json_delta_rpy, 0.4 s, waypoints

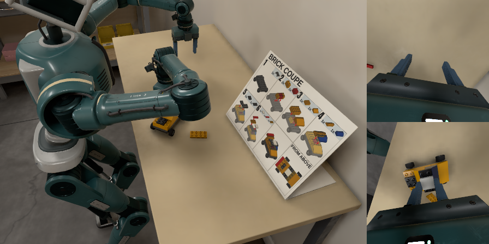R 339 -44 953, 1 1 -100, 69 73 1, 31. L 502 282 973, 1 1 -100, 100 2 1, 78. Base. Camera 163 -866 1661, 20 70 -69, 96 -28 -1

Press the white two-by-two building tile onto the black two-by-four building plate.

{"right": {"position": {"x": 0.6, "y": -0.9, "z": -9.5}, "rotation": {"roll": -0.2, "pitch": -0.1, "yaw": 0.0}, "grip": 0.20}, "left": {"position": {"x": 0.2, "y": -0.2, "z": -0.2}}, "base": {"forward": 0.1, "left": -0.1, "turn_left": 0.0}}
